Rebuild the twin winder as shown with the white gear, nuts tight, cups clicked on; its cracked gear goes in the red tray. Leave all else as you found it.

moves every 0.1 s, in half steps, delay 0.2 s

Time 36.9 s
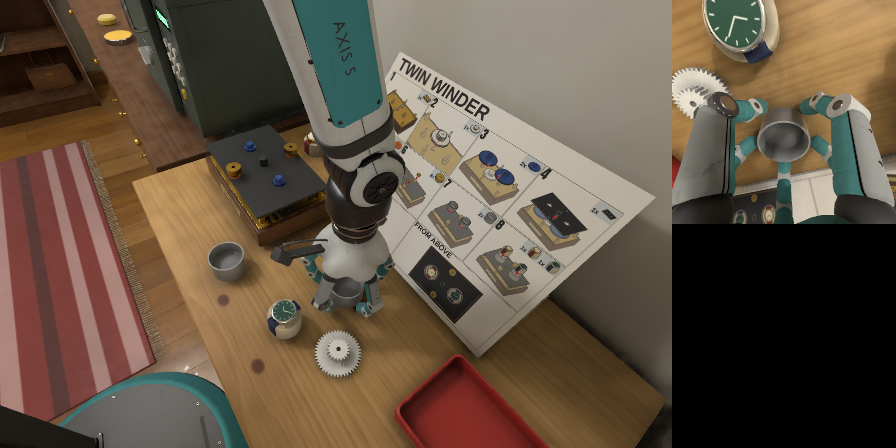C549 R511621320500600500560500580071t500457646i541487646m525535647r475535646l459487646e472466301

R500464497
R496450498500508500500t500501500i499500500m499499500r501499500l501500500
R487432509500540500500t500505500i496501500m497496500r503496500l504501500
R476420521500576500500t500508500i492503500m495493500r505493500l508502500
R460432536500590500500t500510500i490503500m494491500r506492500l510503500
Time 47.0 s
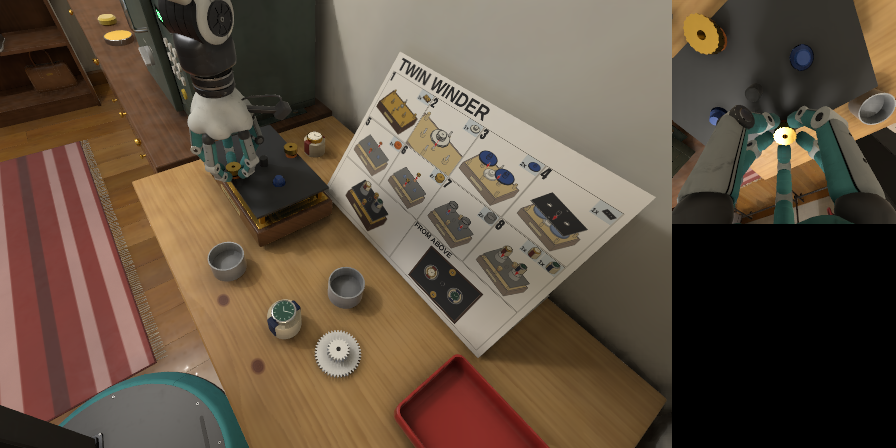C549 R459602370500600500407500464030t500478646i521492647m514519646r486519647l478493647e435449328

R499498499500606500500
R499498499500604500500
R500498497500604500500
R500498497500606500500
R500498497500606500500
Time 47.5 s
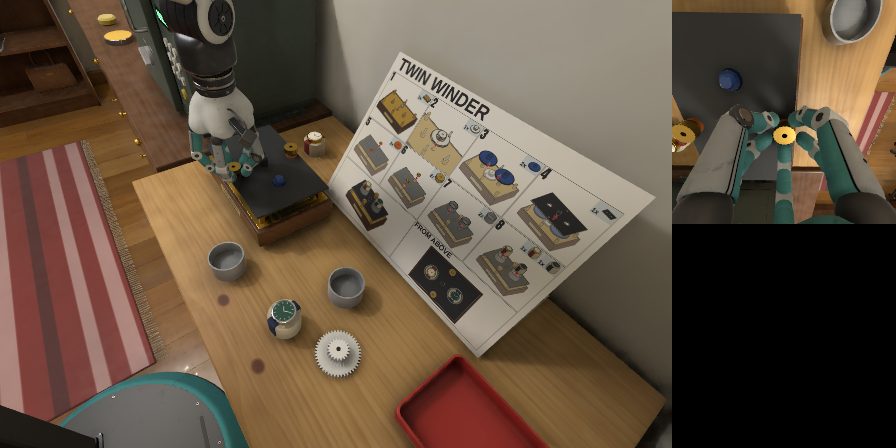C549 R459602370500600500413500549031t500477646i522492647m514519646r486519647l478493647e435449328

R497498497500604500500
R497498497500604500500
R500498497500606500500
R500498497500606500500
R500498497500606500500
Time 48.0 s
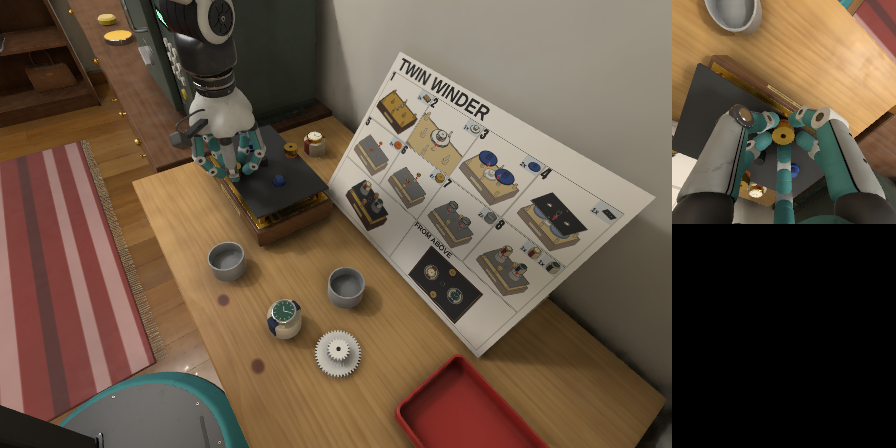C549 R459602370500600500502500600031t500477646i522492647m514519646r486519647l477493647e435449328

R499498499501604499500
R499498499501604499500
R497498497500606500500
R499498496501606501500
R500498497501604501500
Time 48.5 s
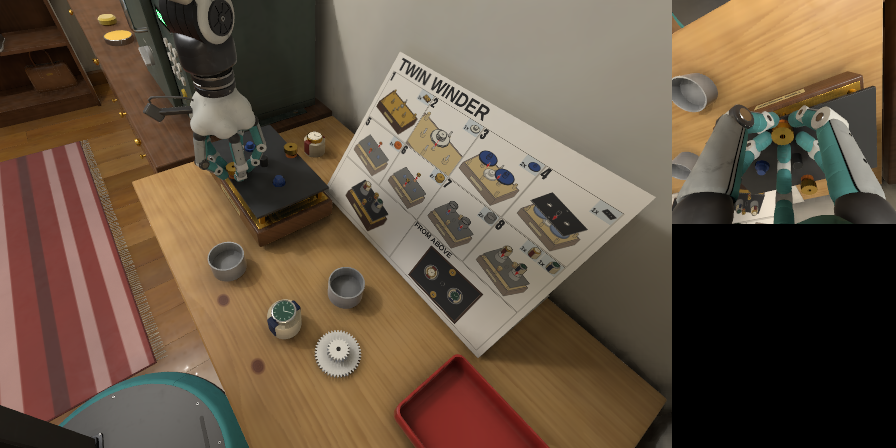C549 R459602370500600500584500554031t500477646i522492647m514519646r486519647l477493647e435449328

R500496497500604500500
R500498497500606500500
R499498499500606500500
R499498499500606500500
R500498497500604500500
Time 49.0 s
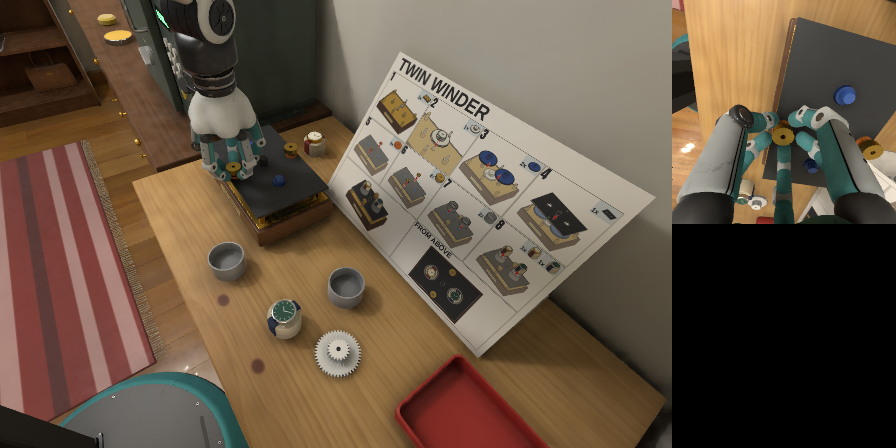C549 R459602370500600500595500469031t500477646i522492647m514519646r486519647l477493647e435449328

R499498496500604500500
R499498496500606500500
R499498499500606500500t500502500i497502500m499498500r502498500l503501500
R499498499500604500500t500504500i495502500m497497500r503496500l505502500
R499498499499592499500i495502500r503496500l505502500
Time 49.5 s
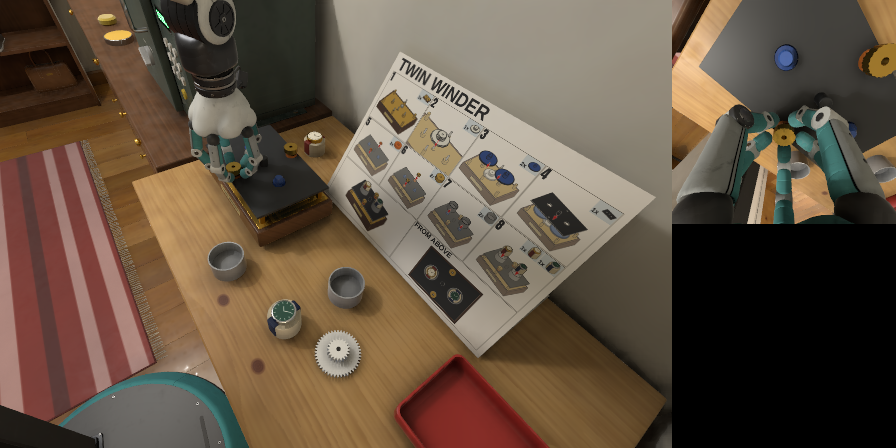C549 R459602370499600500527500404031t500477646i522492647m514519646r486519647l478493647e435449328

R500498497499558499500t500504500i494502499m497496500r503495499l506502499
R500498497501512499500t500504500i499501499m499498500r500499499l506501499
R499498496501454499500t500504500m500501500l501500499
R497498497500414500500
R499498499500398500500t500503498i492503497m496493497r506494497l507503496
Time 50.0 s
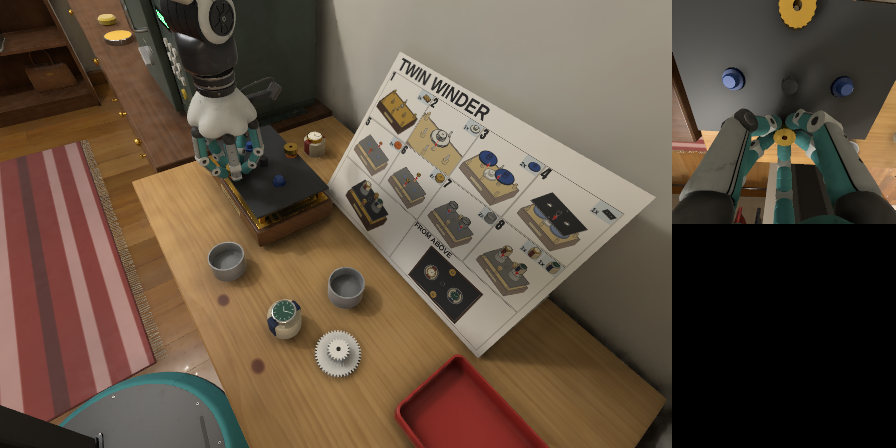C549 R459602370500600500488500401023t500482647i518494647m512517647r487516647l482494648e435449328

R500498497500394500500t500507496i486504494m492488494r510489494l513505494
R500496497500394500500t500510494i483504491m490485491r512486491l517506491
R500496497500394500500m491487492r512487491
R500496497500394500500m491488492r512488491
R501496499500394500500
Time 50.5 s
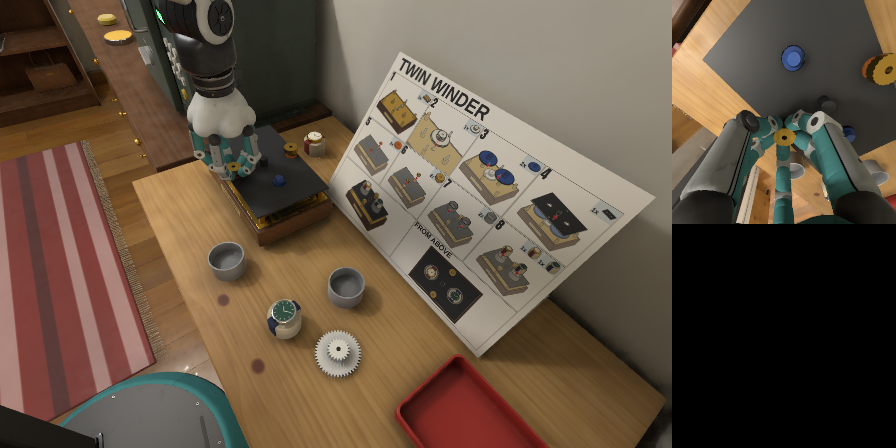C549 R459602370500600500568500427020t500483646i516493647m511515646r488515647l483495647e435449328

R501496499500396500500
R501496499501396501500
R501496499501394501500
R500496500501394499500
R500496500501394499500
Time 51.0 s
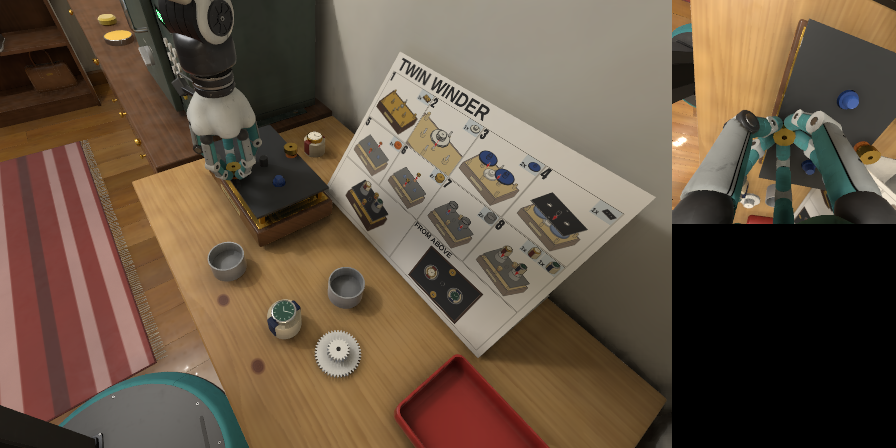C549 R459602369499600500597501525020t500483646i516493647m511515646r488514647l483495647e435449328

R501496501500394500500i486506492m490489492
R501496501500396500500
R501496501501396499500
R500496500501394499500
R500496500500394500500
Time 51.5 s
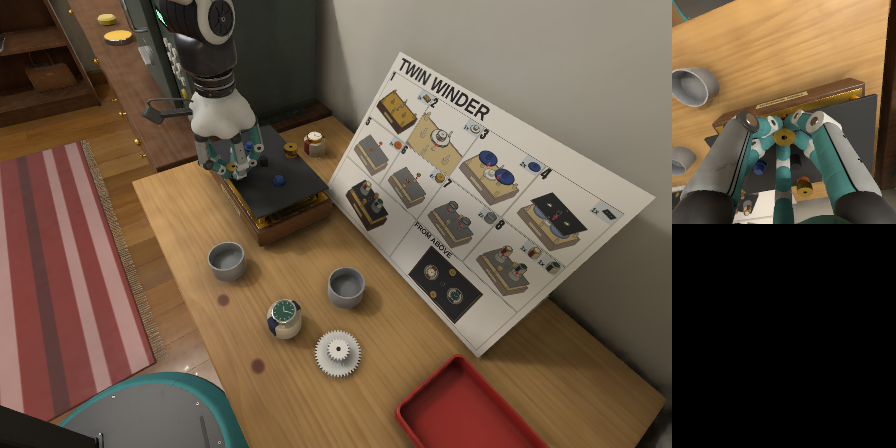C549 R459602369500600500533500594020t500483646i516493647m511515646r488514646l484495647e435449328

R500496503500394500500r512489492
R499496501500394500500
R499496501503394500500
R499496501501396501500
R499496501500396500500
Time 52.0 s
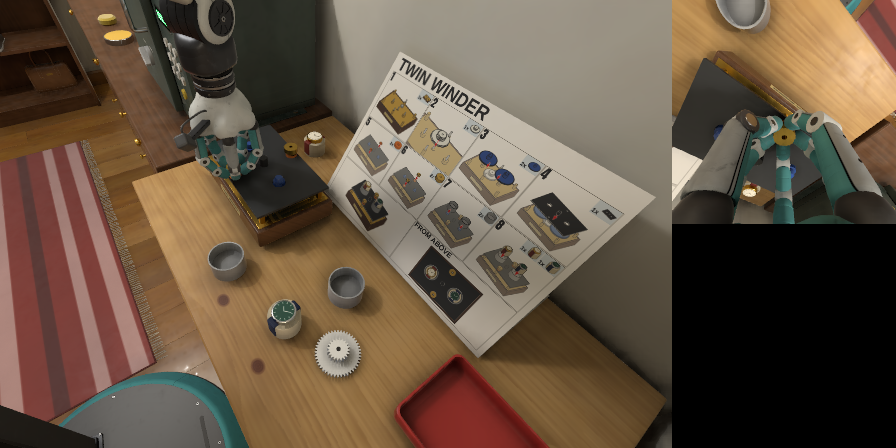C549 R459602369500600499448500585020t500483646i516493647m511515646r488514647l484495647e435449328

R499496501501394499500
R497496500501394499500
R497496500500394500500t500511494m489490492r512490492l515505492
R497496500500394500500
R497496500500394500500
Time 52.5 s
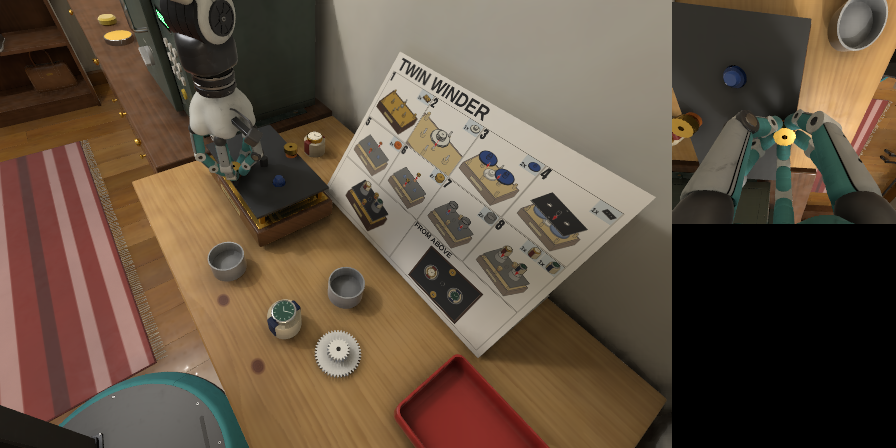C549 R459602369500600500400500504020t500483646i516493647m511515646r489514647l484495647e435449328

R499496499501398501500t500509495i487505493m490491493r510491493l513504493
R499496499501428501500t500504498i494502497m496496497r504496497l505502497
R497496497501464499500t500499500i500499500m500499500r500499500l500499500
Rm501500500r499500500l499500500
R499496499500498500500t500499500i501500500r500501500l499500500
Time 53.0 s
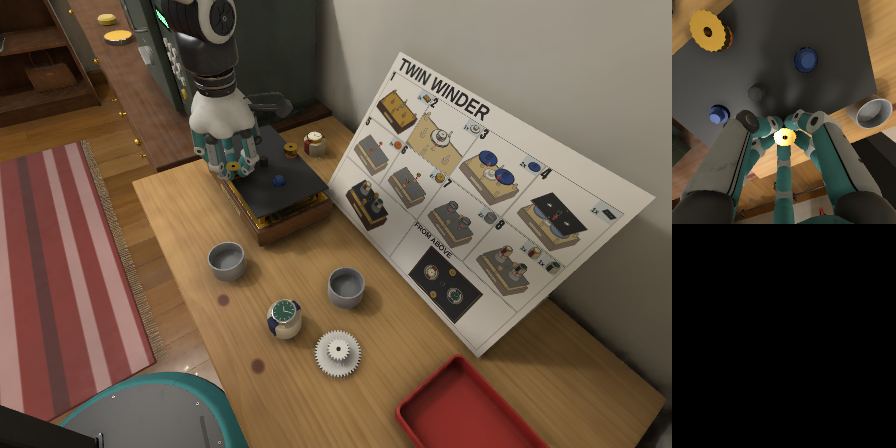C549 R459602370500600500428500430021t500483646i517493647m512516647r488515647l483495647e435449328

Rm500501499
Rt500498499i502500499m501502499r499502499l498499499
Rt500496499i504499499m502504499r498503499l497499499
Rt500497500l497499500
Rm501501500l497499500
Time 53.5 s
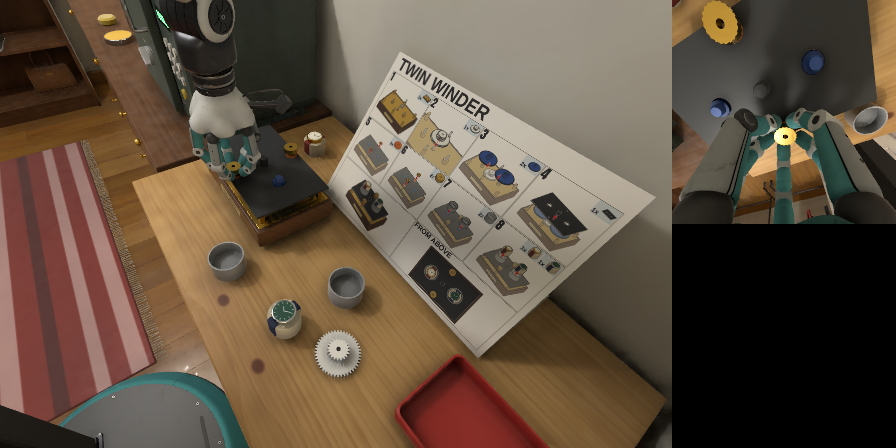C549 R459602370500600500430500428027t500479646i520492647m514518646r487517646l481494646e435449328

R499498496500524500500t500499500i501500500
R499498496500564500500t500499500
R499498499500594500500i500501500m499500500
R499498499500604500500
R499498499500606500500
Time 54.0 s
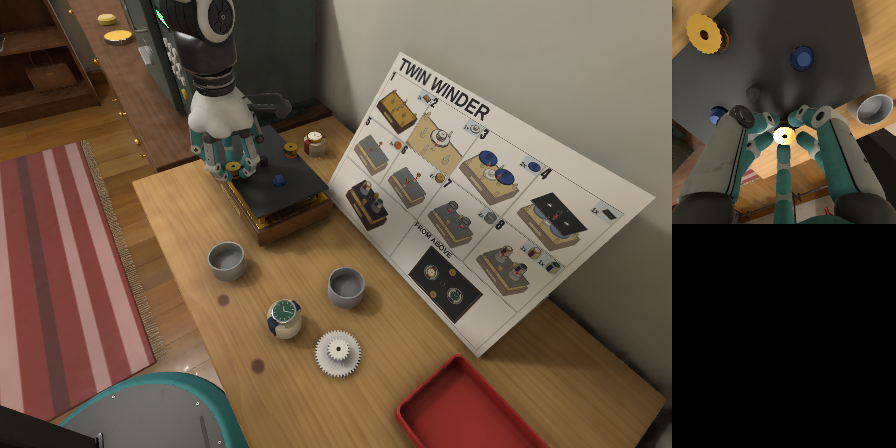C549 R459602370500600500412500453031t500477646i522492647m515519646r486519646l478493646e435449328

R499498496500606500500r501500500
R500498497500604500500
R500498497500604500500
R499500499500606500500
R497500497500606500500
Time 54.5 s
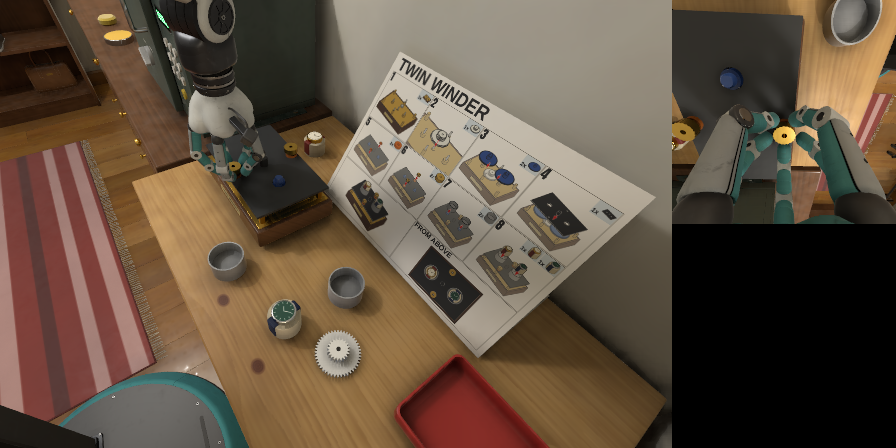C549 R459602370500600500412500547031t500477646i522492646m514519646r486519646l478493646e435449328

R500498497500604500500
R500498497500604500500
R500498497500606500500
R497498497500606500500
R499498499500606500500
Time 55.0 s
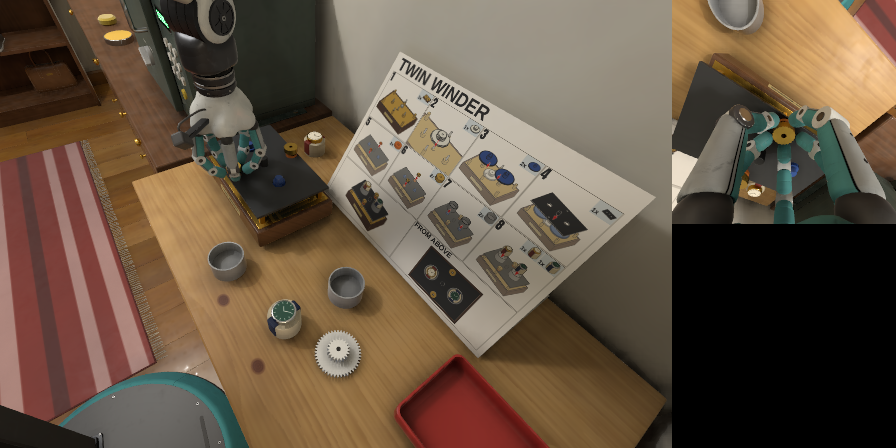C549 R459602370500600500500500600031t500477646i522492646m514519646r486519646l478493646e435449328

R499498499500604500500
R500498497500604500500
R499498496500606500500
R500498497500606500500
R499498499500604500500
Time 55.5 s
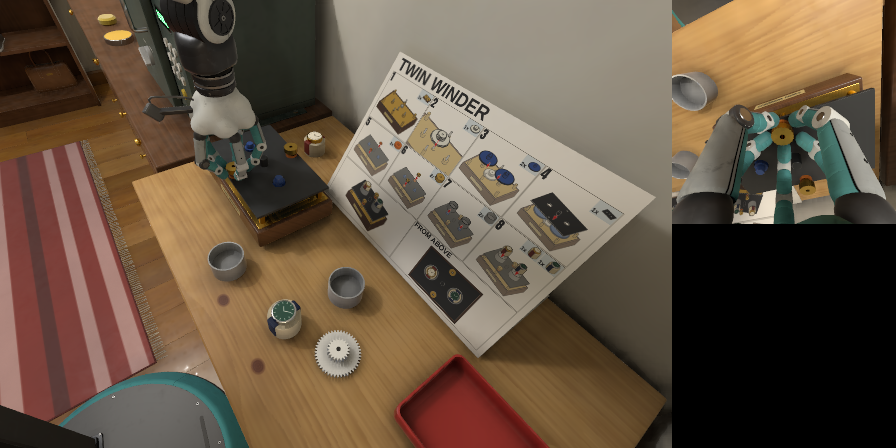C549 R459602370500600500577500564031t500477646i522492646m514519646r486519646l478493646e435449328

R500498497500604500500
R499498496500606500500
R499498496501606499500
R499498499501606499500
R499498499500604500500
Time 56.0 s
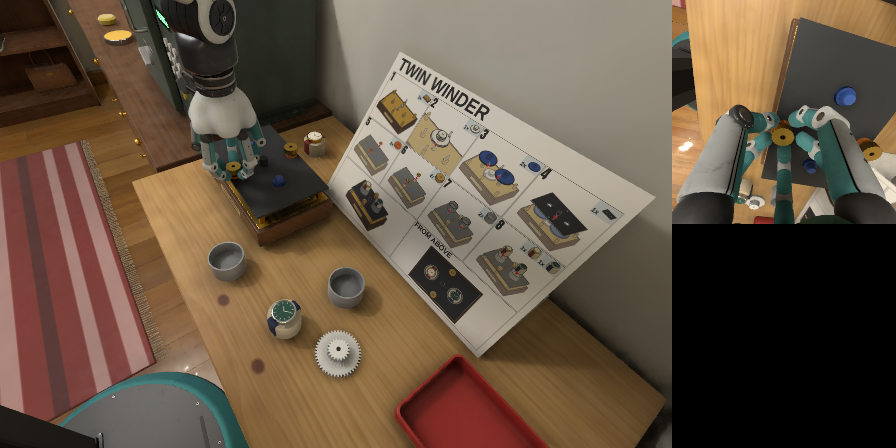C549 R459602369500600500593500462031t500477646i522492646m514519646r486519646l478493646e435449328

R499498499500604500500
R500498497500606500500
R500498497500606500500t500501500i498501500m500499500r501499500l502500500
R500498497500606500500t500504500i496502500m498497500r502497500l504501500
R497498497500596500500i495502500r502497500
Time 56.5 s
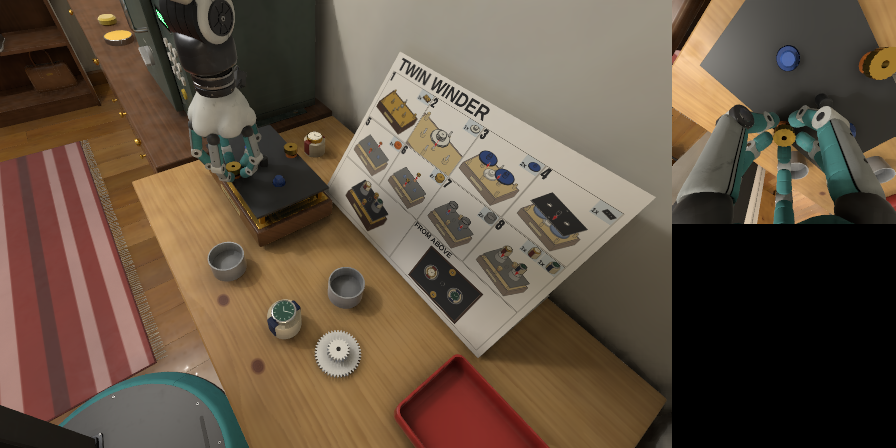C549 R459602370500600500520500402030t500477646i522493647m514519646r487519646l478493646e435449328

R497498497500562500500t500504500i495502500m498497500r502496500l504502500
R499498499500516500500t500504500i495502500m498497500r502496500l504502500
R500498497500458500500t500504500i500500499m500501500r502496500l502501500
R500498497501416499500t500502501i500500499r500501500l500499500
R499498496501398499500t500502498i491502496m497495497r505495496l507502496
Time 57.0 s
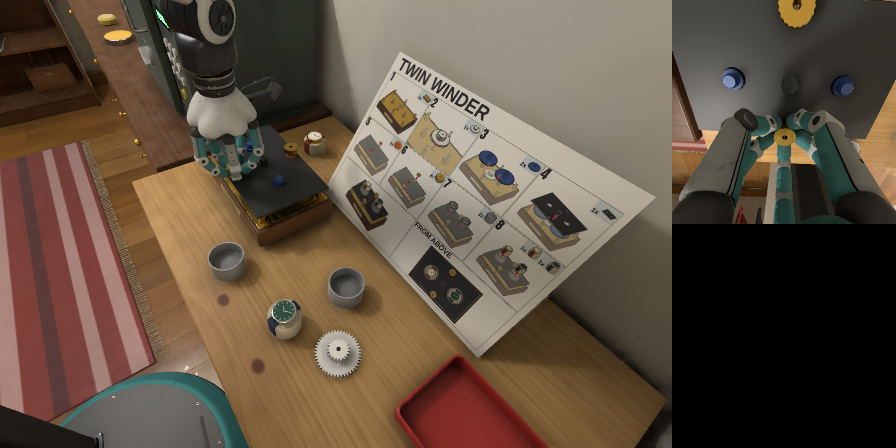C549 R459602370500600500479500402023t500482646i518494648m512517647r488516647l482494647e435449328

R499498496500394500500t500506496i486504494m493490495r509490493l513505493
R500498497500394500500t500510493i483505491m491487492r512487490l516507490
R500498497500394500500m492489493r512488491l515507491
R500496497500394500500t500509495i485505492
R500496497500396500500l515506492
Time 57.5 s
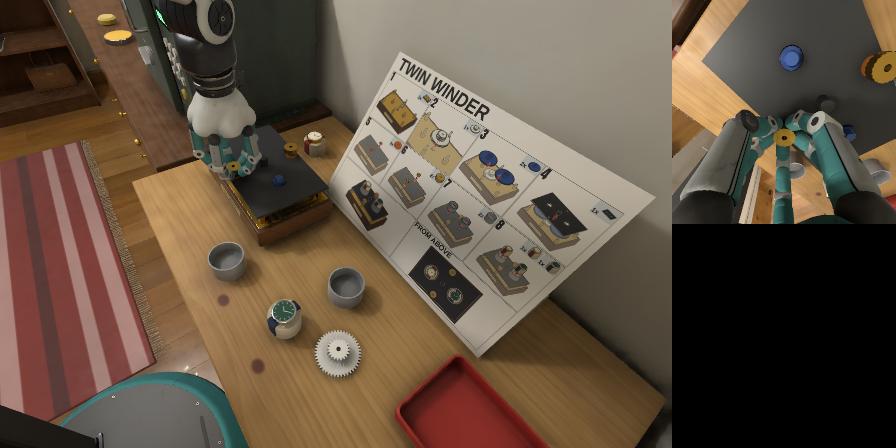C549 R459602370500600500574500433020t500483645i516494646m511515645r488514646l483494646e435449328

R501496499500396500500
R501496499500394500500i486506492
R500496500500394500500
R500496500500394500500
R500496500501394501500
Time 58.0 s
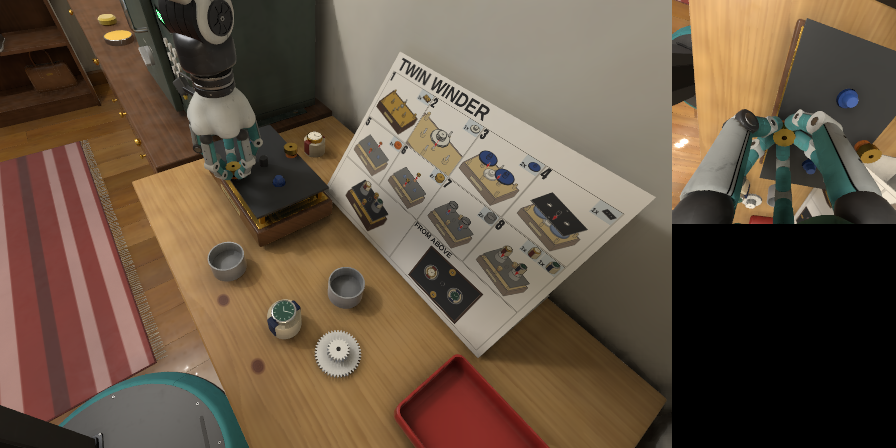C549 R459602369500600500599500514020t500483646i516494647m511515645r488514646l483494646e435449328

R500496500501396501500
R501496501501396499500
R501496501501394499500
R501496501501394499500
R501496501500394500500m492490494r513490492l515506491
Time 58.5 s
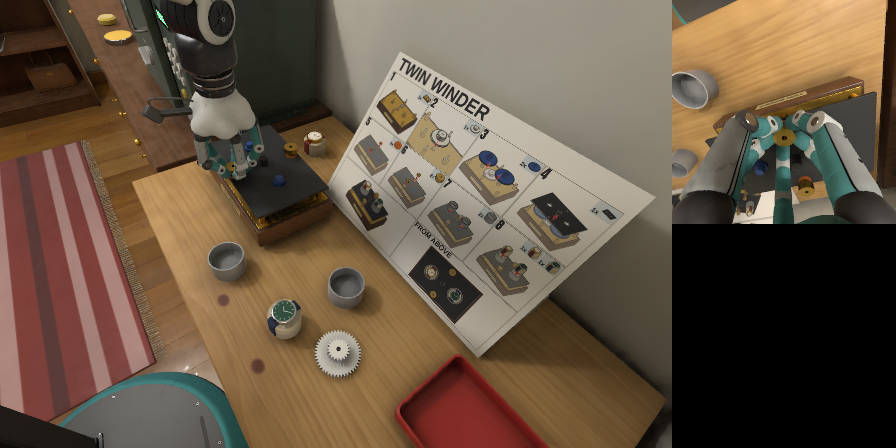C549 R459602369500600500534500594020t500483646i516494647m511515645r488514646l483494646e435449328

R499496501500394500500
R499496501501396499500
R499496501501396499500
R499496501500394500500
R499496501500394500500
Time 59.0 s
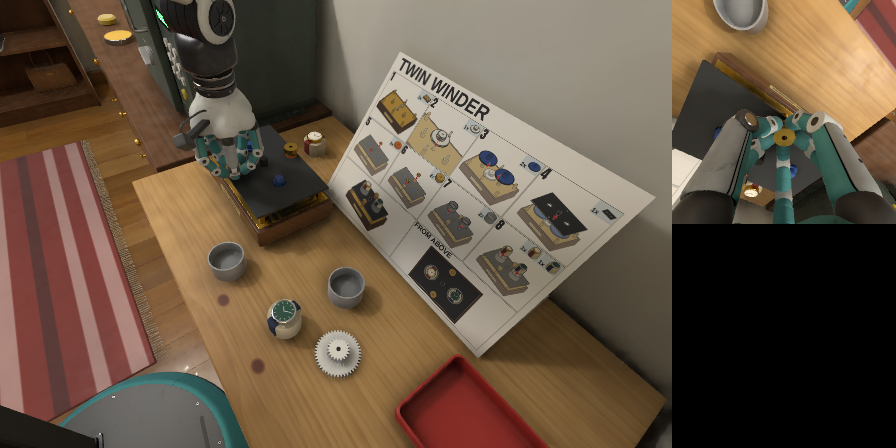C549 R459602369500600500450500586020t500483646i516494647m511515646r488514646l483494646e435449328

R499496501500394500500
R497496500503394500500i486507492m491491493
R497496500503394500500
R497496500500396500500
R497496500500396500500
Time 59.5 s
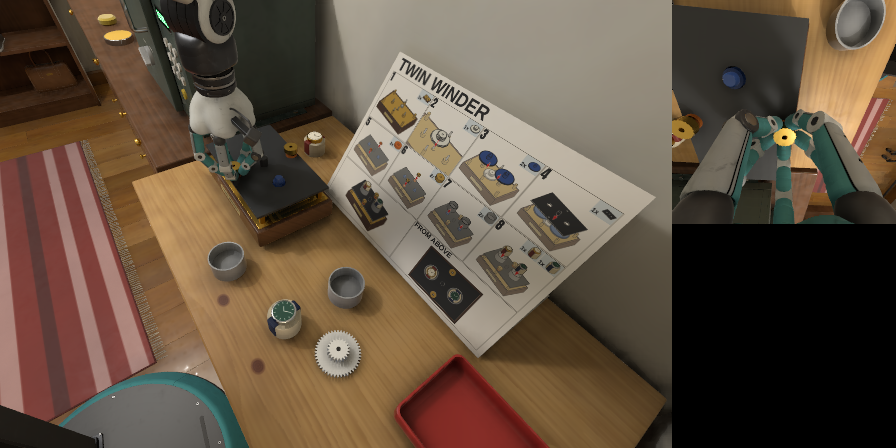C549 R459602369500600500400500496020t500483646i517494647m511515646r489514646l484495646e435449328

R497496500500396500500i487506493m491491494r511490493l513505493
R497496497501422499500t500504498i494503497m496496497r505495497l506502497
R497496497501460499500t500499500i500499500m500499500r500499500l500499500
Rm501500500r500500499l499500500
R499498499501498501500t500499500i501500500m500501500r500501500
